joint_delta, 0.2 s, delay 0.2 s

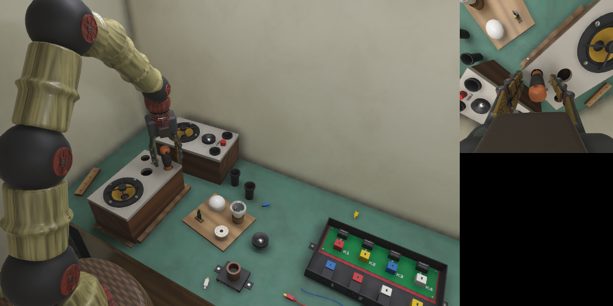R joints -23 25 11 104 1 40 145, 554 223 172, 1 1 -100, -84 55 0, 64. Torso joints 266. Base. Camera -30 -477 954, 61 45 -65, 59 -81 0

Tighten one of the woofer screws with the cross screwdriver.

R498504499495492510508500 B500500500
